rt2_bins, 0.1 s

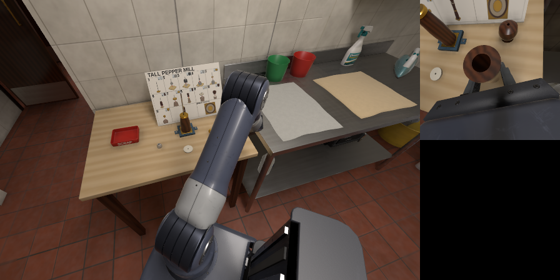R 123 -577 73, 61 -36 -71, -50 -87 0, 42. Camera -33 78 745, 23 -62 -75, -93 -35 0

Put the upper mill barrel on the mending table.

0 126 128 118 128 128 128 180
